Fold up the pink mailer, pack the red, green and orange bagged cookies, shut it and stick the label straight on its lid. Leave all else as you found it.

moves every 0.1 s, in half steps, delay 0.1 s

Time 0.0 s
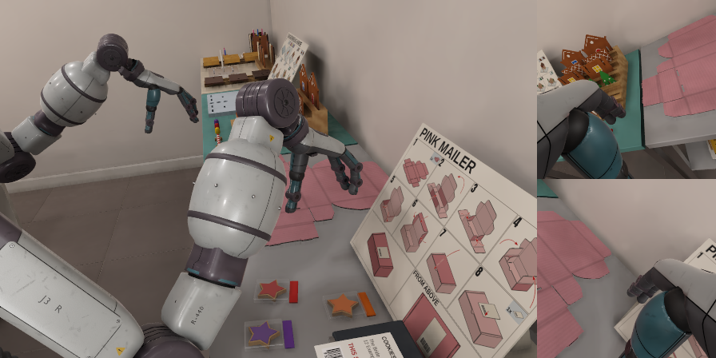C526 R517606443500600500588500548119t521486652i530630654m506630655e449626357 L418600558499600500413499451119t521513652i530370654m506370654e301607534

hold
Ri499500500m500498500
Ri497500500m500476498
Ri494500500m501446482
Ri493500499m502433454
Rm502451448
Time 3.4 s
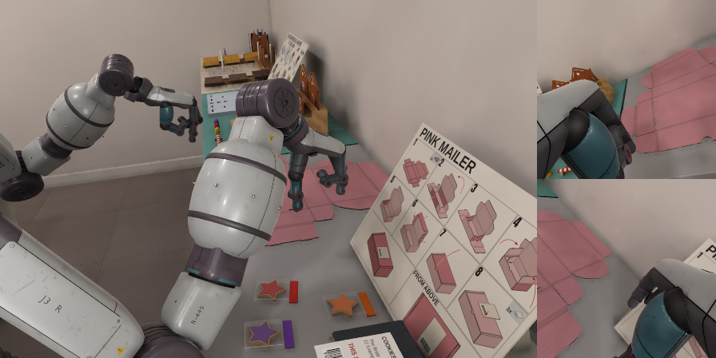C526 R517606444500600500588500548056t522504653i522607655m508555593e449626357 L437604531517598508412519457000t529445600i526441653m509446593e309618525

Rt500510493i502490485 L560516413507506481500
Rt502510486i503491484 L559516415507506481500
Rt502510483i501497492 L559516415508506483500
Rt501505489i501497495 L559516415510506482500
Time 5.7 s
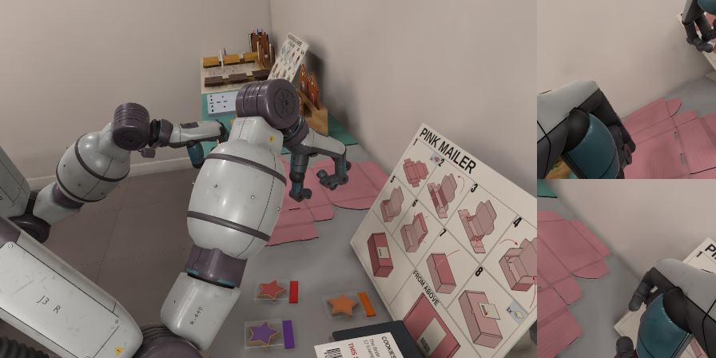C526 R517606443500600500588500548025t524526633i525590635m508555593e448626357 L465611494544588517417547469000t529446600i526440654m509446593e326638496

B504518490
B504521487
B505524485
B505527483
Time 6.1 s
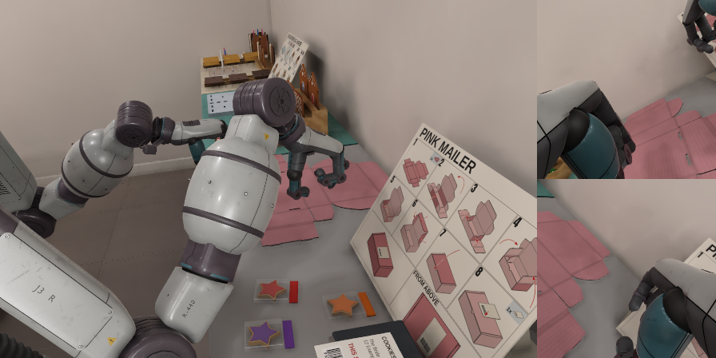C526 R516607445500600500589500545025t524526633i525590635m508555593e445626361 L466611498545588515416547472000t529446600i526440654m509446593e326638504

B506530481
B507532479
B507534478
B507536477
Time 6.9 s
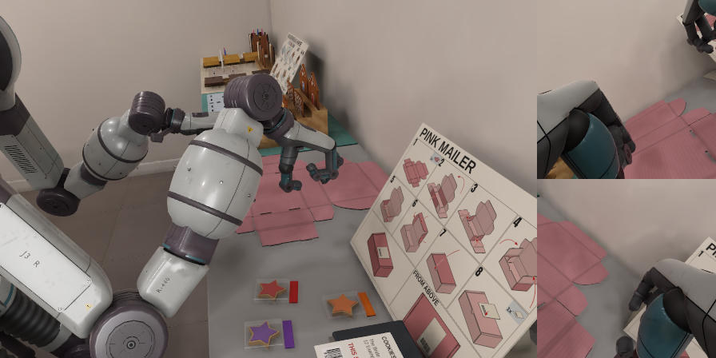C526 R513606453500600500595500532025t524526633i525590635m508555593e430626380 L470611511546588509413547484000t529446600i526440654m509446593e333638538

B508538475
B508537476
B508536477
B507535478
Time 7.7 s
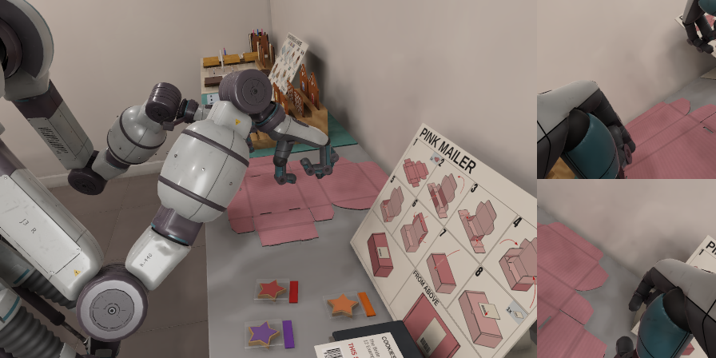C526 R511606459500600500598500520025t524526633i525590635m508555593e420626396 L476611523547588502412547495000t529446600i526440654m509446593e343638565

B505522486
B504519488
B503516490
B502512492
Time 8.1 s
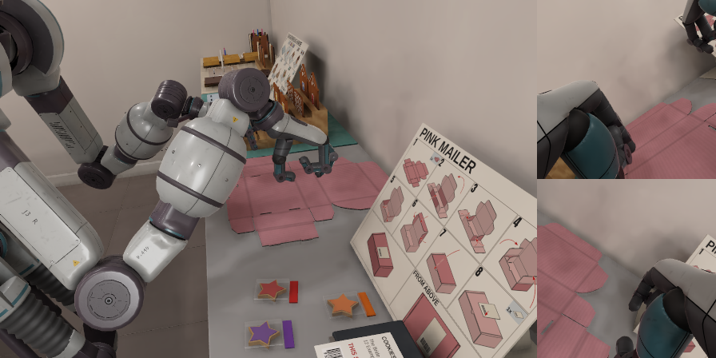C526 R511607461500600500599500516025t524526633i525590635m508555593e417626403 L479611526547588501412547498000t529446600i526440654m509446593e347638574

B501508495
L500500497 B501504498
hold
hold
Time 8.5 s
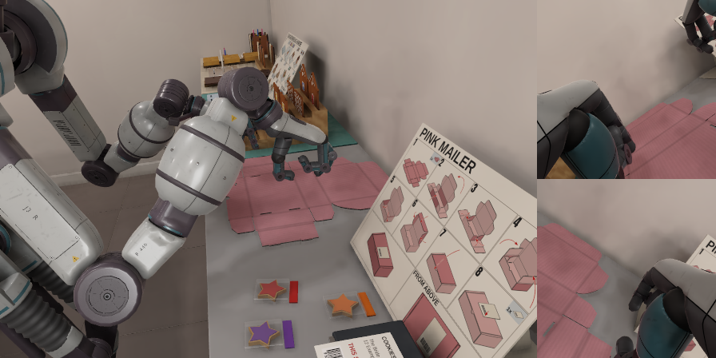C526 R511606462500600500599500514025t524526633i525590635m508555593e416626405 L479611528547588500412547499000t529446600i526440654m509446593e349638578

hold
hold
hold
E490505
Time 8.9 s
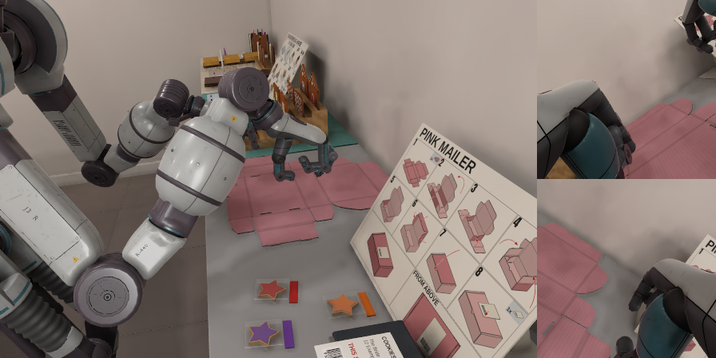C526 R511606462500600500599500514025t524526633i525590635m508555593e416626405 L479611527547588500412547499000t529446600i526440654m509446593e349638578

E465519
E432536
E406550
E396555
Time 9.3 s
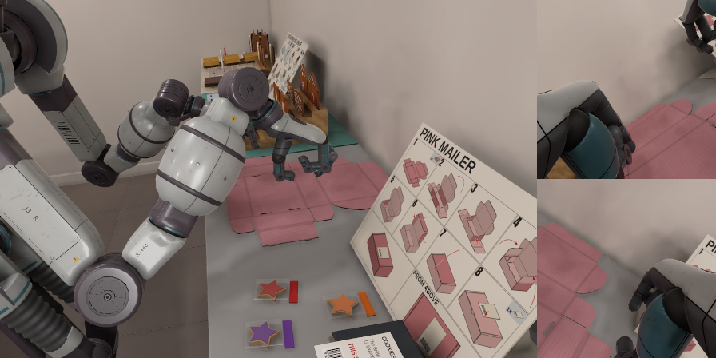C526 R511606462500600500599500514025t524526633i525590635m508555593e416626405 L479611527547588500412547499000t529446600i526440654m509446593e349638578

E407549
E436534
hold
hold
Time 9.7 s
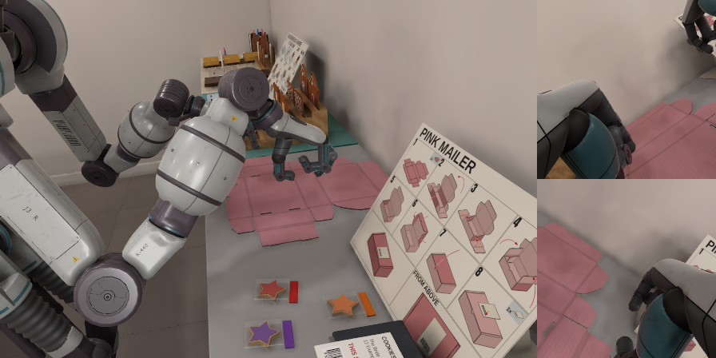C526 R511606462500600500599500514025t524526633i525590635m508555593e416626405 L479611527547588500412547499000t529446600i526440654m509446593e349638578

hold
hold
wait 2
R536514524500506504500 L495520484500500498500
R573526549500512506500 L490542467500500494500
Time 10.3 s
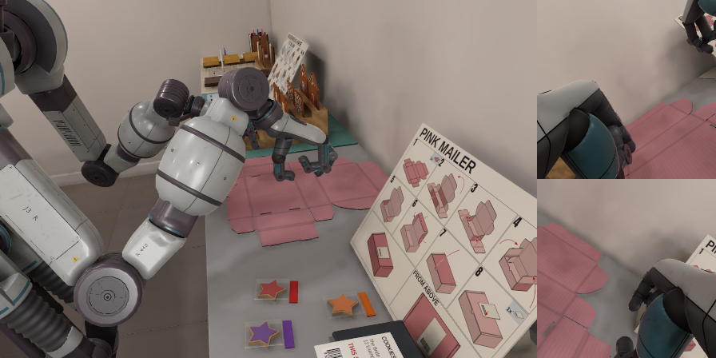C526 R511606462500600500599500514025t524526633i525590635m508555593e416626405 L479611527547588500412547499000t529446600i526440654m509446593e349638578

R590532562499514508500 L491554461501500492500
R592532562499514508500e563460548 L490552463501500492500
R590530560500514506500e568448527 L489548461498500494500
R589530556500514506500e571440517 L489550459498500494500
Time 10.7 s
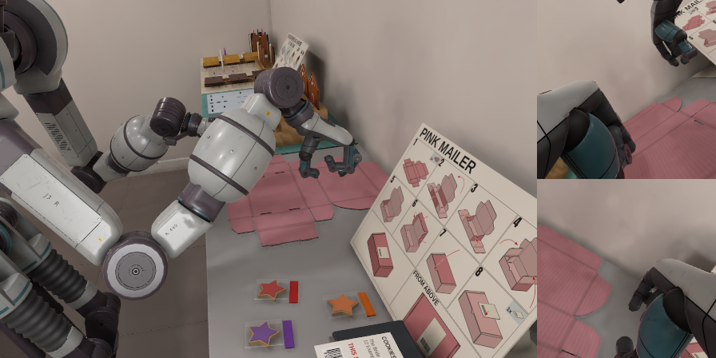C526 R527613474493600500600507505026t524526633i525590635m508555593e427620417 L477620520551586501414551499000t529446600i526440654m509446593e339641571

R590532558500514506500e573434519 L489550459501500492500
R587534556500514504500e567434524 L490546463501502492500
R566542536e544450507 L493530480
R541554517502504498500e519476491 L498510494
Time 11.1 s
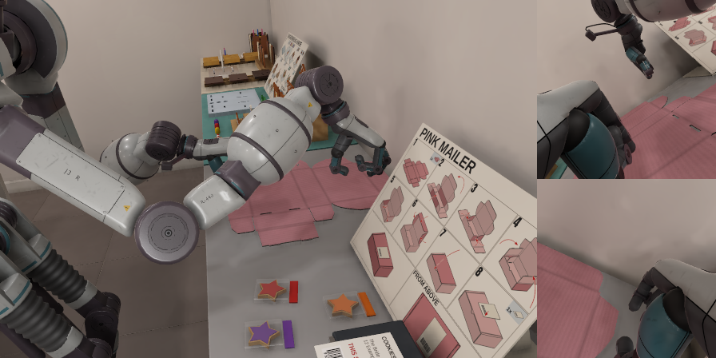C526 R546620486487599500599513495026t524526633i525590635m508555593e443606422 L475631511555583500417555500000t529446600i526440654m509446593e330643563

R528564504
R522562501502500498500
R514538501
R506514502
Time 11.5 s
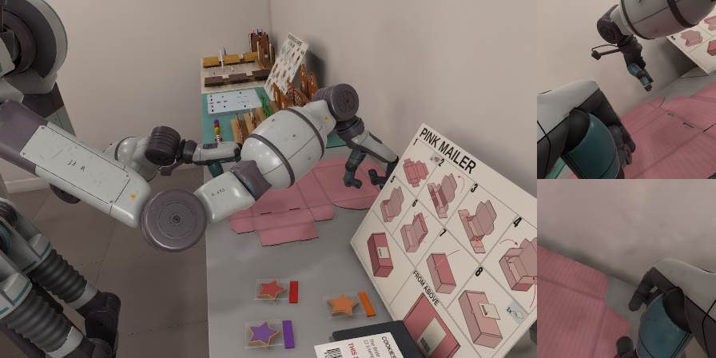C526 R554633488487599500599513493026t524526633i525590635m508555593e445603422 L475632510556583500417556500000t529446600i526440654m509446593e329643562

hold
hold
R506518502 L500510500
R514534505 L500520500
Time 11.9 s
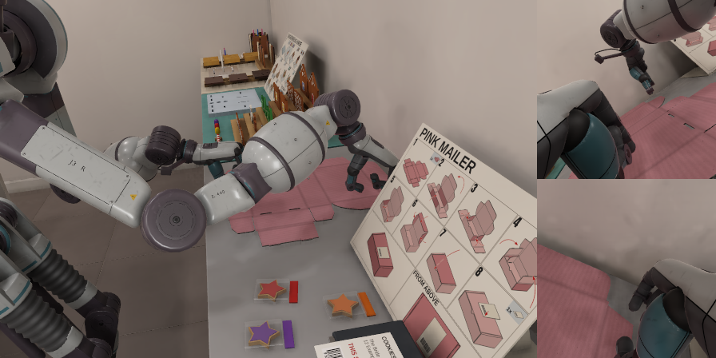C526 R554634488488599501599512493026t524526633i525590635m508555593e444604423 L475632511556583500417556500000t529446600i526440654m509446593e328643562

R510534505 L502524502
R504518502 L502520502
R500514500 L500520500
R500514500 L500520500
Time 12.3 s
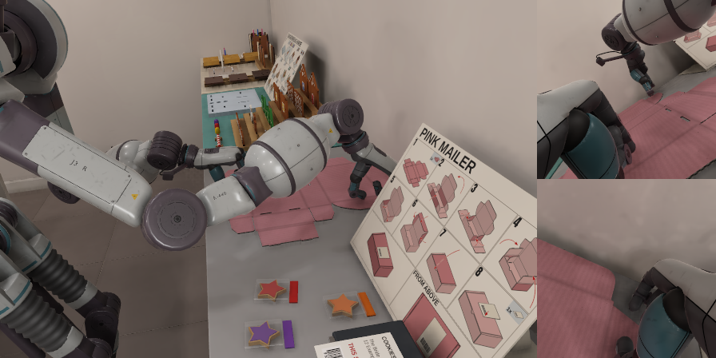C526 R556640489488599501599512493026t524526633i525590635m508555593e444604424 L475637511556583500417556500000t529446600i526440654m509446593e326643562

L500514500
R500506500
Ri499500501
Ri499501501
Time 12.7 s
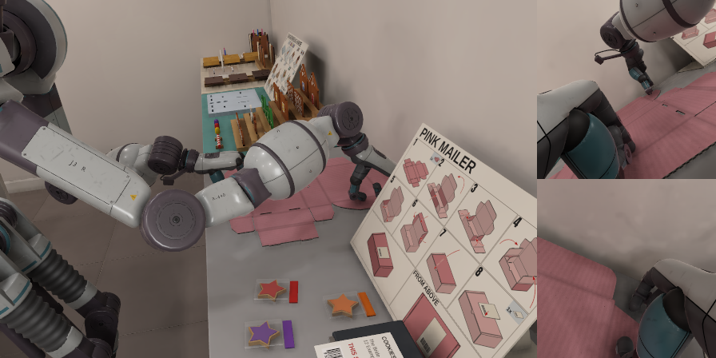C526 R556641489488599501599512493025t524526633i525590634m508555593e444605424 L475639511556583500417556500000t529446600i526439654m509446593e325643561

hold
L502506502
L502512502
L502516500i500502499
Ri499502501 L502520500
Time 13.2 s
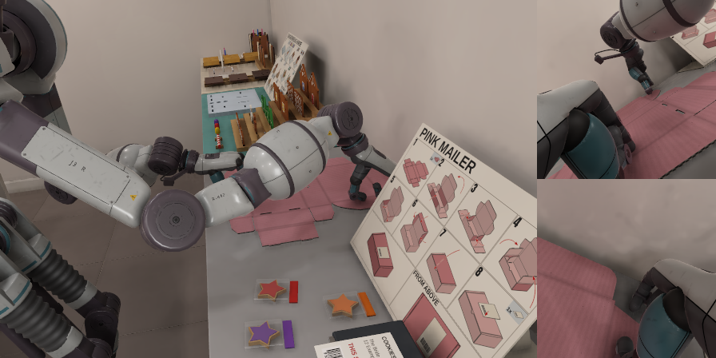C526 R556641489489599501599511493025t524526633i525590635m508555593e444605424 L475639511556583500417556500000t529446600i526439654m509446593e325643561

hold
Ri499501501
hold
hold
R494506500 L504520502i501505498
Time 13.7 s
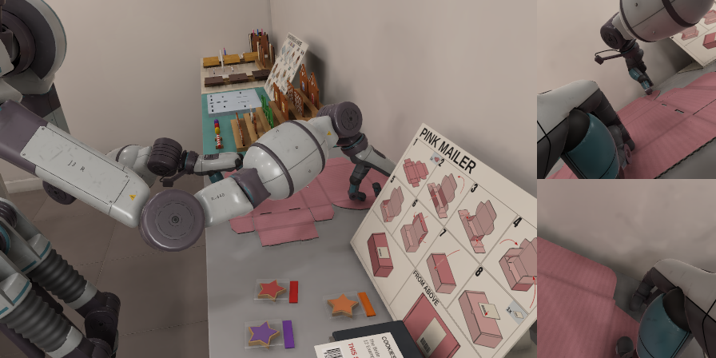C526 R556641489489599501599511493026t524526633i525590635m508555593e444605424 L475640511557582499418557500000t529445600i525437654m509446593e324643561

R486506501 L504524502i501506498
R484506503 L506528502
R486504503 L506530500i501507498
R492504501 L506532502
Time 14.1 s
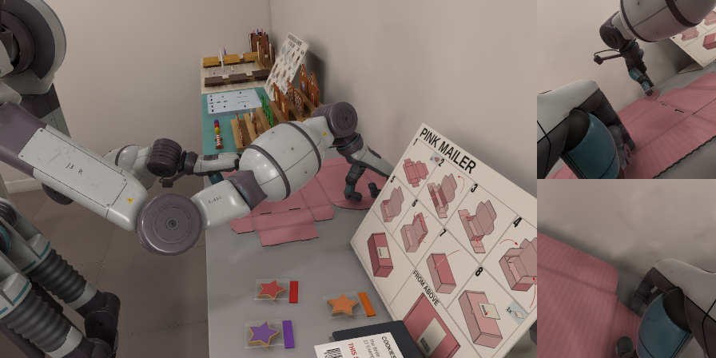C526 R553640489489599501599511493026t524526633i524592635m508555593e442606423 L474640511558582499418558500000t529445600i525436655m509446593e324643561

Ri500498501 L508532503
Ri500496500 L508534503i501509497
Ri500495500 Li501510497
Li502511496
R498508502i501494499 Li502512496
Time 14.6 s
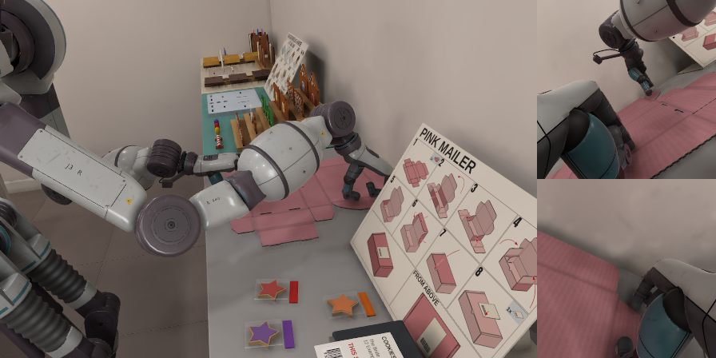C526 R552640490489599501599511493027t524526633i524594636m508555593e442607423 L474640511558582499418558500000t529446600i525437655m509446593e323643561

R496508502i501493499
R494500502
R496492502i501491498 Li502511496
R496482502 Li502512496
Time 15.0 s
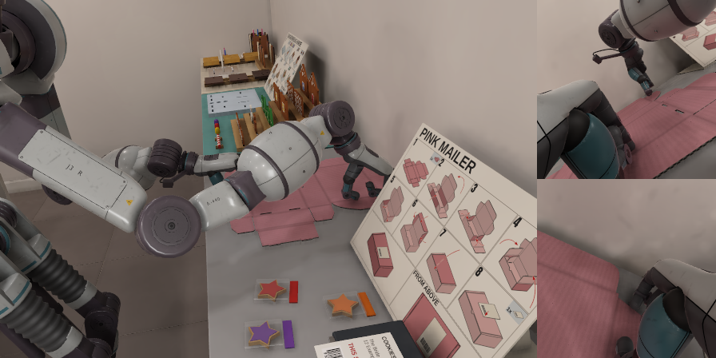C526 R552640490489599501599511493028t524526633i524595637m508555593e442607423 L475640511558582499418558500000t529446600i525438654m509446593e323643561

R494470502i502489497
R488464501i502488496 L504534500i502512495
R484462501i502487496
R480462501i502486495e505494488 L504534500i502510496
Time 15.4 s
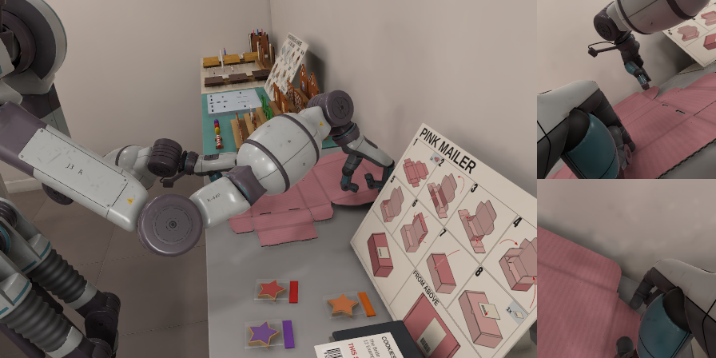C526 R551633489489599501599511493028t524526633i524595637m508555593e443606422 L475640511558582499418558500000t529446600i526440653m509446593e324643561

R478464503i502485495e505494486 Li501509497
R480474503i503484494
R482488503i503483494
R488502505 Li502509497
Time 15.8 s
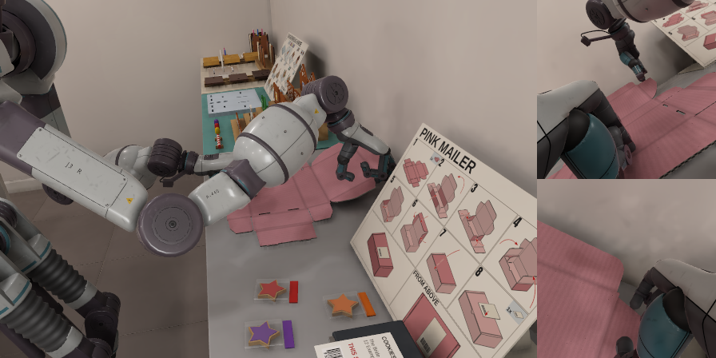C526 R548625488490599501599510492028t524526633i524594635m508555593e444604420 L475640511557582499418557500000t529446600i526441653m509446593e324643561

R498514506i503483495
R512528507499498508500
R522538507499498512500 Li501510496
R532544508501498512500i502487497
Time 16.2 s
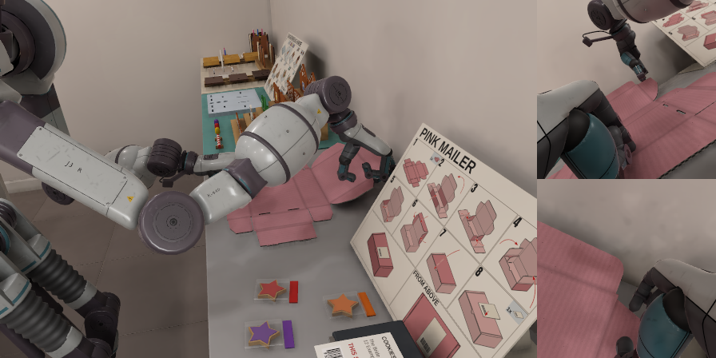C526 R550627488487599501599513492025t524526633i525588633m508555593e444604421 L474640511558582499418558500000t529446600i526440654m509446593e324643561

R534540506501498510500i501489498
R522524503i501493499
Ri499504502
Ri498511503 Li502511496
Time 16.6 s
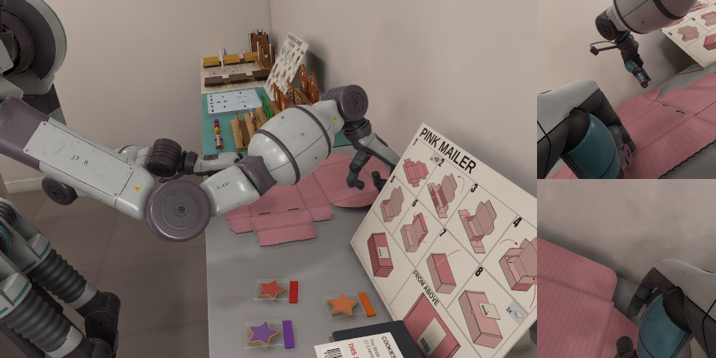C526 R554632489481598501598519493019t524526633i527577632m508555593e447601426 L474640511558582499418558500000t529446600i526440654m509446593e323643561

Ri498511503
Ri499507502
hold
R506508500
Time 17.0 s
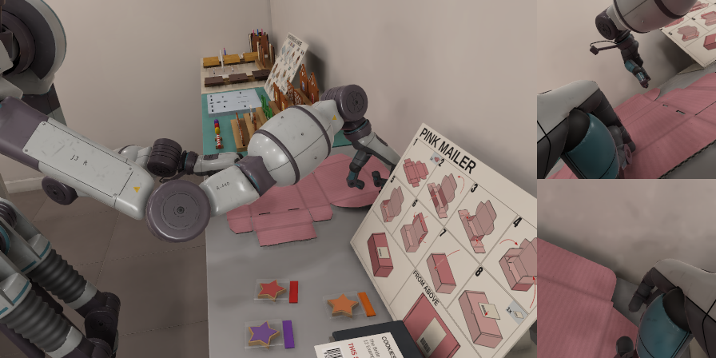C526 R554632489482598501598519493025t524526633i525589635m508555593e447601425 L475640511558582499418558500000t529446600i526440654m509446593e324643561

R508510501i500501500
R508510503
R506506502
hold
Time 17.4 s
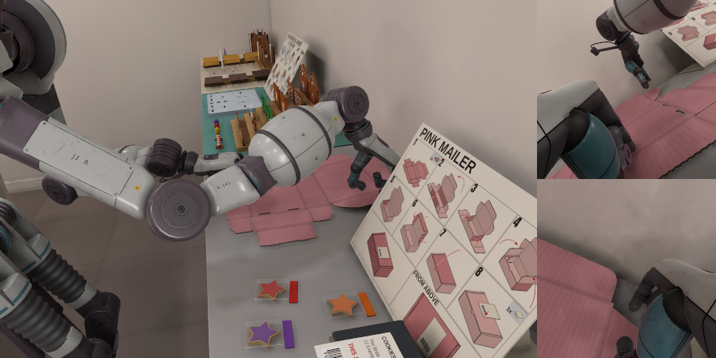C526 R555633489481598501598519493025t524526633i525590635m508555593e448600426 L475640511558582499418558500000t529446600i526440654m509446593e324643561

R504504500
R504506500
R506526498
R510548497
R508548497
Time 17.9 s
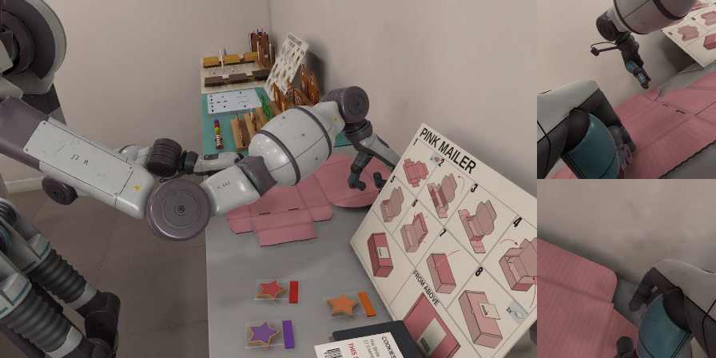C526 R555634489482598501598518493025t524526633i525590635m508555593e447600426 L475640511558582499418558500000t529446600i526440654m509446593e324643561

R502526500
R490512503
R478510505
R480508503
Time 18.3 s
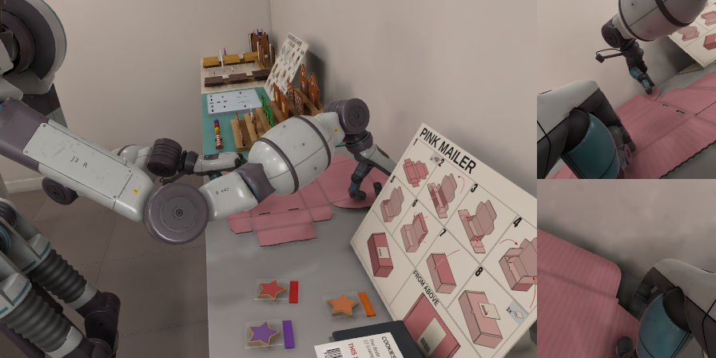C526 R554640489482598501598518493025t524526633i525590635m508555593e445604425 L475640511558582499418558500000t529446600i526440654m509446593e324643561

hold
hold
R496470502500502506500i500498500
R486432503499502508500
